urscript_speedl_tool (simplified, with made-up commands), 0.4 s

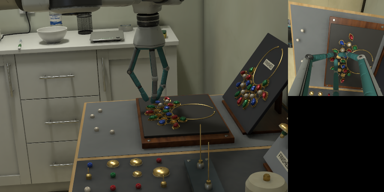R 4 427 1245, 1 100 0, 94 -1 -33, 18, tips 0 -15 199, 13 8 199, -13 7 199. Base. Camera 489, -1 32 95, 100 4 0

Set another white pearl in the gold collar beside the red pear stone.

speedl(in_tool([-0.207, -0.112, 0.042, -0.01, -0.01, 0.02]), a=5)
rq_move(228)
set_thumb([0.000, 0.000, 0.000])
set_index([0.000, 0.000, 0.000])
set_middle([0.000, 0.000, 0.000])
set_base([0.000, 0.000, 0.000])
